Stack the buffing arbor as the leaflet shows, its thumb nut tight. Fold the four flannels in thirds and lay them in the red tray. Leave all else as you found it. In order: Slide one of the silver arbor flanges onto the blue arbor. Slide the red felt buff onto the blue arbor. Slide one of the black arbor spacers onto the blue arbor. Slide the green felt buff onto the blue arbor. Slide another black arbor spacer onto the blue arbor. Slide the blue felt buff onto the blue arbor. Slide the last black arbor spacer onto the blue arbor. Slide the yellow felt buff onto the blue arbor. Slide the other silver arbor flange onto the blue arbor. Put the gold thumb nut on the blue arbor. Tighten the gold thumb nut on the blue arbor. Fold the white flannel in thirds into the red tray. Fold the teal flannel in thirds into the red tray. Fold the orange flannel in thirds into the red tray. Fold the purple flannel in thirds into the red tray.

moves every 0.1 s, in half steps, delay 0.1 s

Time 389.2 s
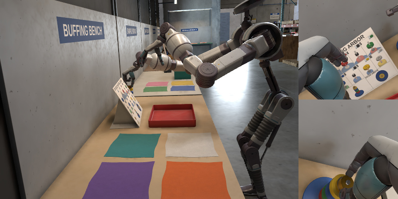C514 R454605795499600499409500542013t521534653i523581655m509554591e587576815 L504556713500600500599500490119t522514652i530370654m506370654e580567631

Rt503533488i505469488m500500496
Rm500500496
Rm500500496
Rt504531489i505470489m500500496
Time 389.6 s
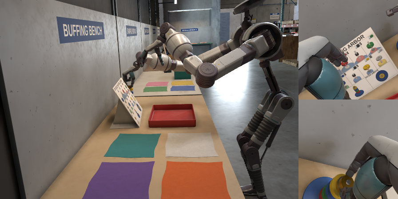C514 R454605795499600499409500542012t521535653i523581655m509554586e587576815 L504556713500600500599500490119t522514652i530370654m506370654e580567631

Rt504530490i505471490m500500496
hold
Rt503528491i504474491m500501497
R500500500500504500500t503527491
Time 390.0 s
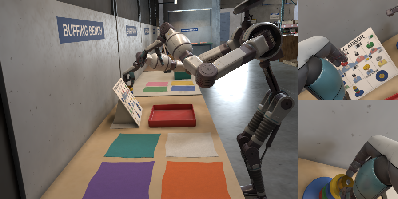C514 R454605795499600499409500542012t521535653i523581655m509554581e587576815 L504556713500600500599500490119t522514652i530370654m506370654e580567631

R500500500500510500500t503526492i504475492
R500500500500512500500m500501499
R500500500500512500500t504525492
R500500502500512500500i504476492m500501499
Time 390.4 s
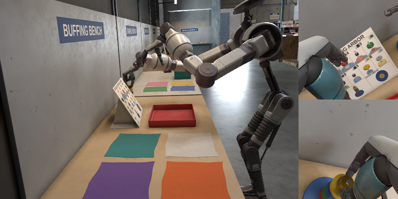C514 R454605795499600499412500548013t520535653i523581655m509555579e587575813 L504556713500600500600500490119t522514652i530370654m506370654e580567631

R500500502500512500500
R500498500500512500500
R500498500500512500500
R500498502500514500500t507526492
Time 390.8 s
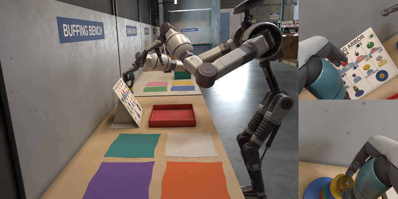C514 R454605795499600499416500555013t518535653i524581655m509556579e586575811 L504556713500600500600500490119t522514652i530370654m506370654e580567631

R502498502502514500500
R502498502502514498500
R502498502500514498500
R502498502500510500500t510526492
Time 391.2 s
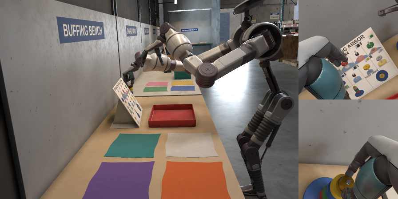C514 R454605795499600499421500561013t517535653i524581655m509556579e585574810 L504556713500600500600500490119t522514652i530370654m506370654e580567631

R502498502500508500500
hold
R502498502500506500500
R502498502500506500500
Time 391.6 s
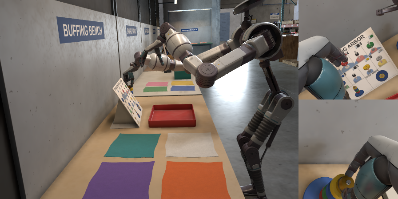C514 R454605795499600499424500565013t517535653i524581655m509556579e585573808 L504556713500600500599500490119t522514652i530370654m506370654e580567631

R502498502500506500500t512526492
R502498502500506498500
R502498502500506498500
R502498502500506500500
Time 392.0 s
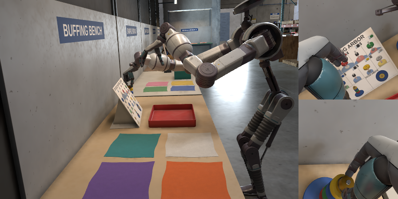C514 R454605795499600499426500567013t517535653i524581655m509556579e584573808 L504556713500600500599500490119t522514652i530370654m506370654e580567631

R502498500500506500500t513526492
R502498500500508500500
hold
R502498500500506500500t514527492
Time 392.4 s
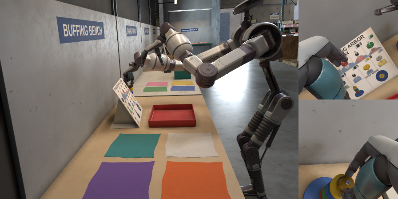C514 R454605795499600499428500570013t517535653i524581655m509556579e584573807 L504556713500600500599500490119t522514652i530370654m506370654e580567631

R502498500500508500500
hold
R500498500500506498500t515527492
R500498500500506498500
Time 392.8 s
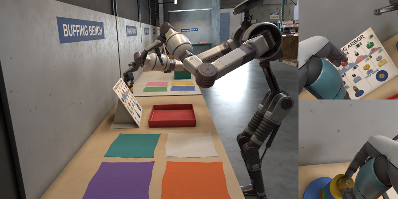C514 R454605795499600499430500571013t518535653i524581655m509556579e584573806 L504556713500600500599500490119t522514652i530370654m506370654e580567631

R500498500500508500500
R502498500500508500500
R500498500500508500500
hold
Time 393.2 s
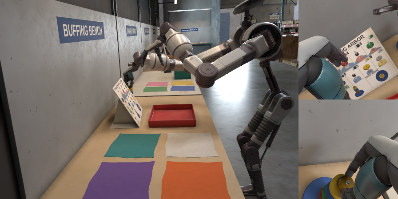C514 R454605795499600499432500573014t519535653i524581655m509556579e583572805 L504556713500600500599500490119t522514652i530370654m506370654e580567631

R502498500500506500500t516527491i502477492
R500500500500500500500
hold
hold
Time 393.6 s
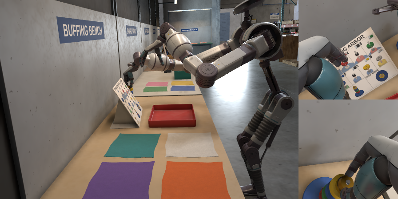C514 R454605795499600499432500573014t521534653i523581655m509556579e583572805 L504556713500600500599500490119t522514652i530370654m506370654e580567631

Ri503478493
hold
Rt507514497i501489497
Rt500499500i500499500
Ri500501500
hold
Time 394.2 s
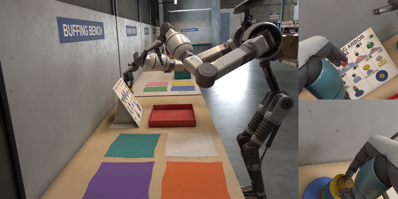C514 R454605795499600499432500573016t520532653i523582655m509556579e583572805 L504556713500600500599500490119t522514652i530370654m506370654e580567631

Rt501500500
Rt501499500i500501500
Rt501495500i499504500m500500501
Rt501492499i498509499m500499506
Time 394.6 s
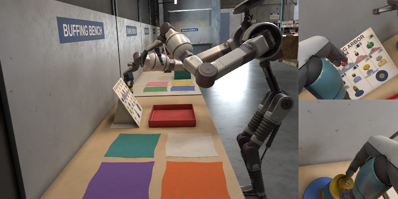C514 R454605795499600499433500574020t520530654i523585655m509556579e583572805 L504556713500600500599500490119t522514652i530370654m506370654e580567631

Rt501490499i498511499m500498509
Rt501491500i499510500m500498509
Rm500500507
Rm500501505
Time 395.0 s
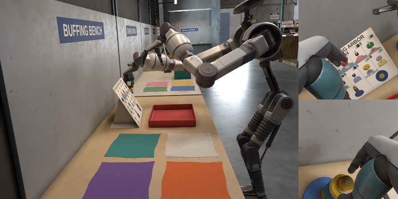C514 R454605795499600499433500574036t522519653i521597655m509554589e583572805 L504556713500600500599500490119t522514652i530370654m506370654e580567631

Rt500499500
Rm500500502
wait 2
R500486500 L502502498500502500500
R500472500 L506506497500506500500t500499500i500501500m500502500
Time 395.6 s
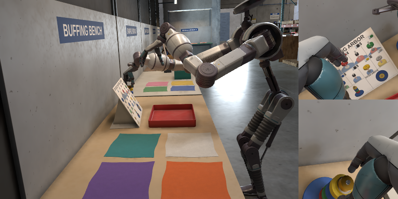C514 R454605795499600499433500574037t522518653i521597655m509554593e583571805 L504556713500600500599500490119t522514652i530370654m506370654e581567631

R500452500500496500500 L512510495500508500500t500496501i500502501m500501500
R504440498500492500500 L517514493500510500500t500499500i500503501m500501500
R516428497500482500500 L519518494500514500500t500497501i500503501
R531426495500474500500 L521520492500516500500m500502500
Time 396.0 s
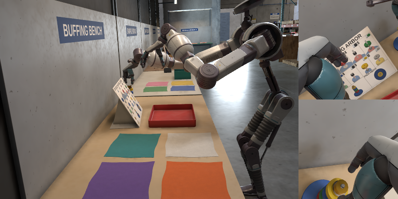C514 R454594795499600499430500571037t522518653i521597655m509554593e583569808 L507558712500600500599500484119t522511652i530373654m506371654e583570627

R549434492500468500500 L521522492500516500500t500497501m500501500
R565446487500466498500e527528559 L523520492500516500500t500493501i500502500m500502500
R577464486498466498500e535536561 L523522490500516498500t500499500i500500499
R582476483498468498500e537540557 L521518490500516498500t499498500i500503500m500505500
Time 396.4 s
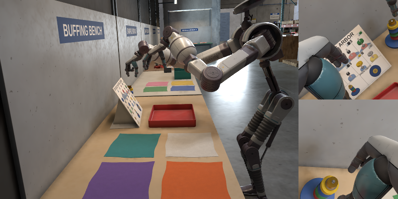C514 R465581793499600500415499553037t522518653i521597655m509554593e588575819 L511563710500600500596500472111t522505654i530376655m506373654e588573622

R586484481498468498500 L521522492500516500500i500503500m500505500
R586488479498466496500 L521522490500516500500t500497500i500505500m500505500
R584490479498466498500 L521520490500516500500t500498500i500501500m500501500
R584494475498466498500 L521518492500516498500t500490501i500505501m500503500
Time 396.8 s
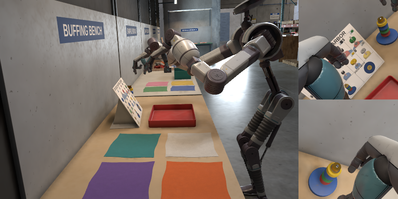C514 R483577788498600499405499532037t522518653i521597655m509554593e597583829 L516567708500600500592500461104t521504654i530381655m506378654e592576617

R587502473498466496500 L521522492500516498500t500501500i500501500m500502500
R585506469498466496500 L521522490500518500500t500499499i500503499m500505500
R583512469500468498500e539528531 L521522490500518500500t500500499i500502499m500505500
R581514465500468498500 L523520490500516498500i500504500m500505500
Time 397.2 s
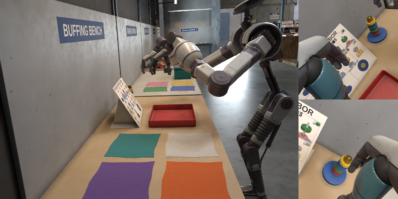C514 R498577784499600499401499512037t522518653i521597655m509554593e603589834 L520571707500600500587500451099t521502654i530383655m506381654e596578614

R581514465498466498500 L521518492502516498500m500501500
R581516465498466496500 L521522492502516500500t500491501i500507501m500503500
R581514467498466496500 L521522490500516500500t500499500i500501500m500502500
R581512465498466498500 L523520490500516500500t500497500i500503500m500505500
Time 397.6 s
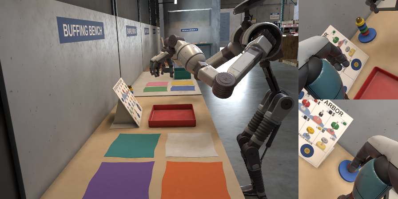C514 R517580776499600500401499485037t522518653i521597655m509554593e613596841 L525575704500600500580500440088t521496654i530389655m506386654e602580608

R581516465498466498500 L523520492500516498500t500501499i500498499m500501500
R581516465498468498500 L521520492500516500500t500493500i500504500m500503500
R581514465498468498500 L521522492500516500500t500501500i500501500
R581514465500466498500 L521522490500516500500t500498500i500504500m500505500
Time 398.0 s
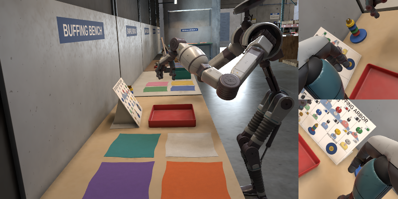C514 R534583768499600499407499463037t522518653i521597655m509554593e620601844 L529580703500600500572500431083t521493653i530391655m506389654e607581604

R581514465500466498500 L521522490500516498500t500499500i500501500m500501500
R581514465498466496500 L521520490500516498500t500490500i500505500m500502500
R581514463498466496500 L521520492500516500500t500501500i500501500
R578516460498466498500 L521522492500516500500t500499500i500504500m500505500
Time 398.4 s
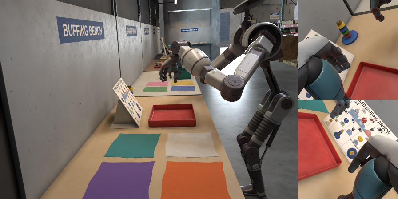C514 R551586761499600500419499441037t522518653i521597655m509554593e626604846 L534584701500600500564500423075t521489654i530394655m506392654e612582601

R574516452498468498500 L521520490500516500500t500498500i500503500m500505500
R571518446500468498500 L521520490500516498500t500497500i500505500m500505500
R563518439500466498500 L521520490500516498500t500497500m500504500
R558518435500466498500 L521522492500518498500t500497500i500504500m500504500
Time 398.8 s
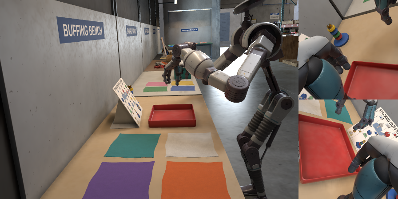C514 R564589752499600500432499426037t522518653i521597655m509554593e628607846 L538588699500600500556500417070t521488654i530398655m506397654e615583598

R552520430498466498500 L521522492500518500500t500497500
R548520428498466498500 L521520492500516500500t500496500i500503500m500503500
R546520428498468498500 L523522490500516500500t500496500
R546518426500468498500 L523522490500516500500i500502500
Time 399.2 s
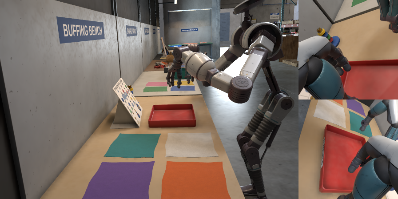C514 R577593736500600500455500411037t522518653i521597655m509554593e625610838 L543592697500600500544500410062t521484654i529402655m506402654e620583595

R546518426500468500500 L521520490500516500500t500492499i500506499m500503499
R546518426500466500500e484516446 L521520492500516498500t500499500i501500500m500501500
R546518426498466500500 L521520492500516498500i500498500
R546518426498466498500 L521520492500516500500
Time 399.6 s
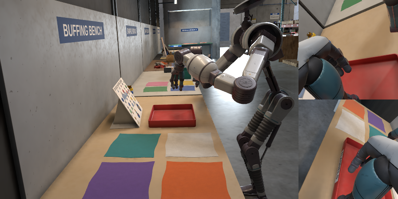C514 R586597721500600500477500403037t522518653i521597655m509554593e622613827 L547597695500600500533500406055t521479653i530405654m506403654e624583592

R544520427500468498500 L521522490500516500500i500499500
R544520427500468500500 L521520490500516500500
R542516433498470500500 L519518492500516500500
R537514443498474500500 L519516494500514498500
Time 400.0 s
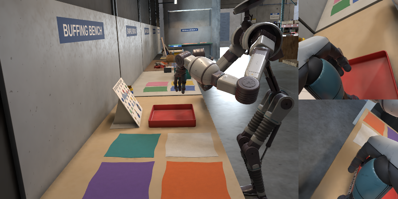C514 R596601706500600500501500400037t522518653i521597655m509554593e618614816 L552601693500600500522500402058t521481654i530403654m506403654e627583590

R526510458498482500500 L512512495500510498500
R518508471500488500500e485494485 L508508497500506500500
R509504485500492498500e486490499
Re492492503
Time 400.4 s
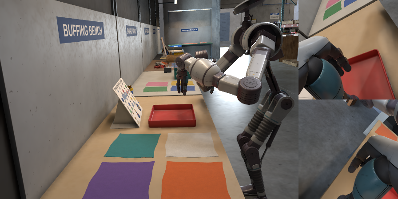C514 R601603698499600501513501401037t522518653i521597655m509554593e615613811 L554603692500600500515500401058t521481654i530403654m506403654e628584589

R500500500498500500500
hold
hold
hold
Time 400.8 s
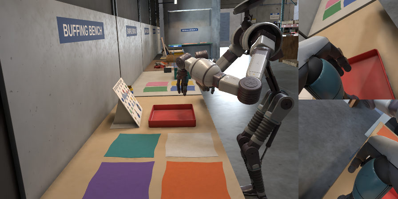C514 R601603697500600500514500401037t522518653i521597655m509554593e615613812 L554603692500600500515500401058t521481654i530403654m506403654e628584589

Rt500497501i501505501m499500505
Rt500487502i503515502m499504525
Rt500478501i505525500m497529550
Rt500474498i507525498m497558552
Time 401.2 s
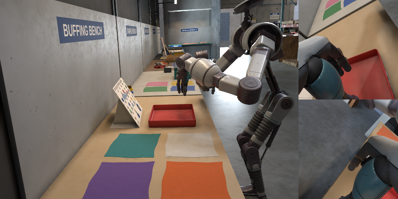C514 R601603697500600500514500401061t521505655i524614657m507560622e615613812 L554603692500600500515500401058t521481654i530403654m506403654e628584589

Rt500481497i506516497m499568533
hold
Rm501523500
hold
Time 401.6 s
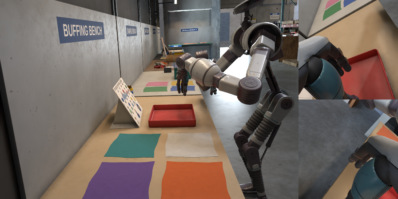C514 R601603697500600500514500401119t521487652i530628654m506627655e615613812 L554603692500600500515500401058t521481654i530403654m506403654e628584589

hold
B500501500
B500503499
B500506498
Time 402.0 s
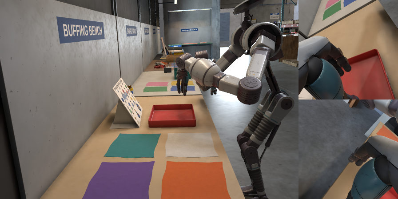C514 R601603697500600500514500401119t521486652i530628654m506630654e615613812 L554603692500600500515500401058t521481654i530403654m506403654e628584589

B500509498
B499512497
B499514497
B499517496
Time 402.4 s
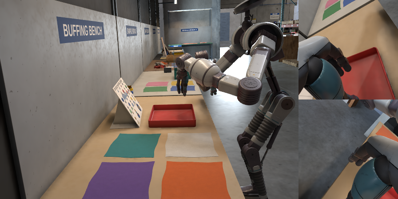C514 R600603693500600500513500401119t521486652i530628654m506630654e616613808 L554603688500600500514500401058t521481654i530403654m506403654e627584585

B500519496
B500521495
B499523494
B499525493
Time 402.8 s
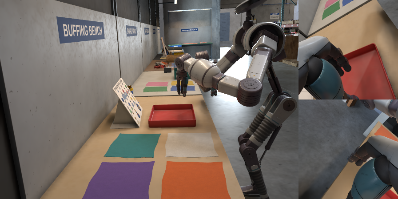C514 R599603686500600500511500401119t521486652i530628654m506630654e616613800 L552603682500600500513500401058t521481654i530403654m506403654e624584578

B499528493
B499530493
B499531493
B499533492
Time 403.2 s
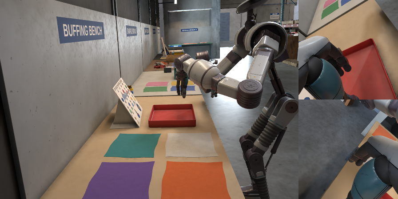C514 R597603676500600500509500400119t521486652i530628654m506630654e617613790 L551603673500600500511500401058t521481654i530403654m506403654e620584567

B499535491
B499536491
B499537491
B499538491
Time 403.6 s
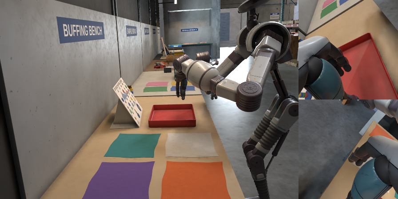C514 R595603664500600500507500400119t521486652i530628654m506630654e617613777 L548603662500600500508500400058t521481654i530403654m506403654e615584555

B499540490
B499541490
B499541490
B498541490
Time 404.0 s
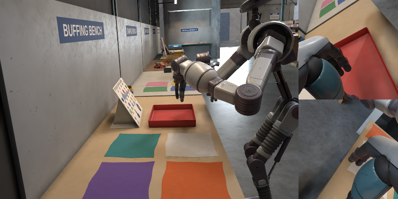C514 R592603652500600500504500400119t521486652i530628654m506630654e617613767 L545603651500600500506500400058t521481654i530403654m506403654e610584544

B498542490
B499542489
B499542489
B499542490
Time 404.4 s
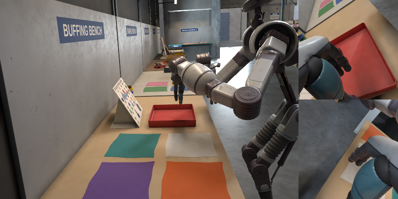C514 R588603636500600500501500400119t521486652i530628654m506630654e617613748 L541603637500600500502500400058t521481654i530403654m506403654e602584526

B499542490
B499542490
B499541490
B499540490
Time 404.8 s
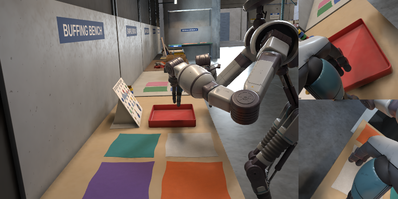C514 R585603624500600500498500400119t521486652i530628654m506630654e616613737 L538603626500600500500500400058t521481654i530403654m506403654e596584515

B499539490
B498538491
B498537491
L502500500 B499535491
